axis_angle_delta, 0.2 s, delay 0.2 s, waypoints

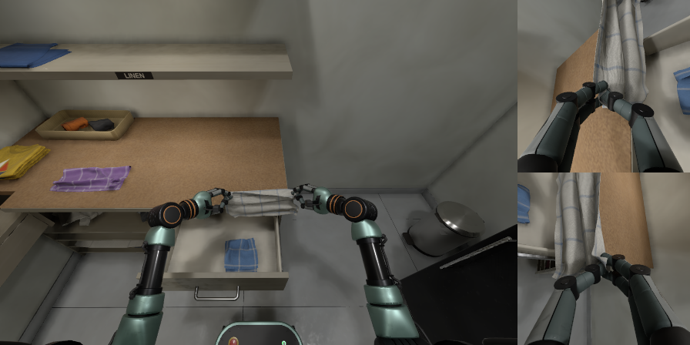R 558 -144 871, 62 57 -53, 65 0 76, 0, tips 0 -2 145, 12 3 148, -12 2 146. L 541 117 870, 62 -57 -53, -65 0 -76, 0, tips 0 3 145, 12 -2 147, -12 -2 147. Base. Head 0 48. Camera 131 0 1465, 67 0 -74, 0 -100 0

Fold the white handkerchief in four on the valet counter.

right position: -0.7 -0.1 -0.9; rotation: 0.01 -1.00 0.00 1.5; thumb: 0.0 2.4 -1.5; index: 0.0 -2.3 -1.3; middle: 0.0 -1.8 -1.0
left position: -0.8 0.0 -0.9; rotation: 0.01 -1.00 0.00 1.5; thumb: 0.0 -2.5 -1.6; index: 0.0 2.0 -1.2; middle: 0.0 2.1 -1.2
base: 0.0 0.1 0.0
